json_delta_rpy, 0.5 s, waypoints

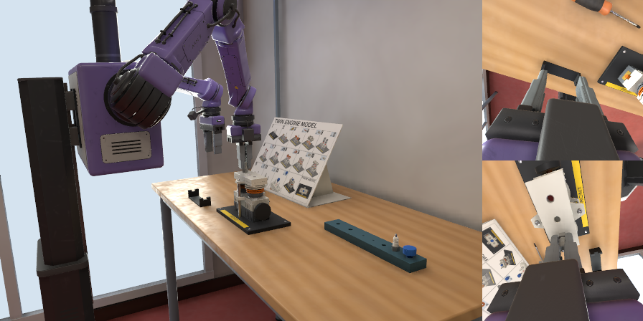R 426 12 167, 0 0 -100, -99 10 0, 10. L 422 258 181, 0 0 -100, 16 -99 0, 50. Base. Camera -107 -1069 416, 43 88 -19, 90 -44 -4

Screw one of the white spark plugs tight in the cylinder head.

{"right": {"position": {"x": -0.4, "y": 1.0, "z": -0.1}, "rotation": {"roll": -0.1, "pitch": 0.0, "yaw": 31.7}, "grip": 0.27}, "left": {"position": {"x": -0.1, "y": 0.1, "z": -0.1}}, "base": {"forward": -0.1, "left": 0.1, "turn_left": 0.0}}
